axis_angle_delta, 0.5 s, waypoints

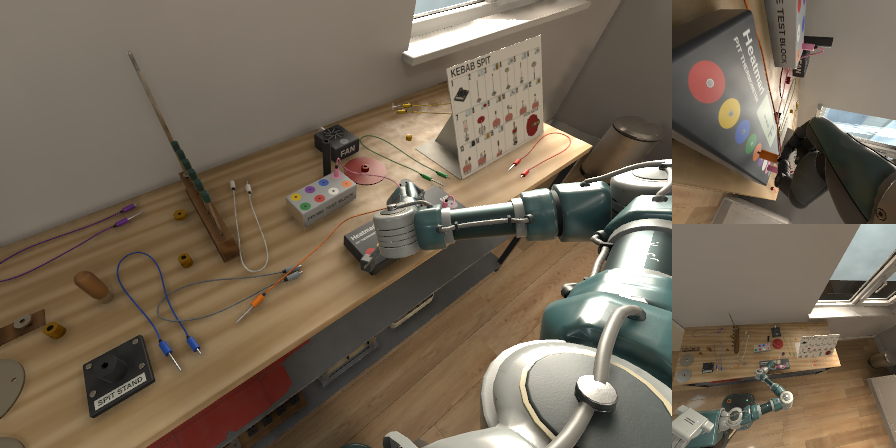R 433 -454 76, -9 -81 -58, 99 -11 0, 0, tips 17 38 107, 19 54 109, 6 44 64, -9 40 58, -21 40 52. Base. Camera 119 -44 594, 57 -33 -76, -51 -86 0

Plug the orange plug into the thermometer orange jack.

position: -0.1 -0.1 -1.4; rotation: 0.04 1.00 0.09 0.3; gripper: 0.0; thumb: 0.4 2.5 -2.0; index: 0.7 -2.6 -2.3; middle: 0.0 0.1 -0.2; ring: -0.1 0.3 -0.2; little: 0.0 0.0 0.0
base: 0.0 0.0 0.0
